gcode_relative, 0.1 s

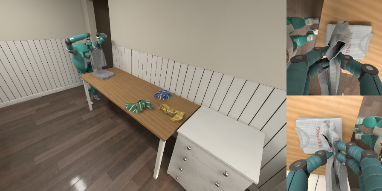R 381 -116 1217, 0 0 -100, -100 2 0, 3, tips 0 -10 144, 12 10 146, -12 10 145. L 385 73 1219, 0 -1 -100, 100 -1 0, 1, tips 0 8 143, 12 -10 146, -12 -10 146. Base. Camera 2172 -1453 1666, -42 74 -52, 86 51 5

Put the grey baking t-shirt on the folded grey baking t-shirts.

T1 G91 G1 X-6.9 Y-1.3 Z-5.5 A0.0 B0.0 C0.0 S0.0
T2 G91 G1 X-7.0 Y-1.0 Z-5.0 A0.0 B0.0 C0.0 S0.0
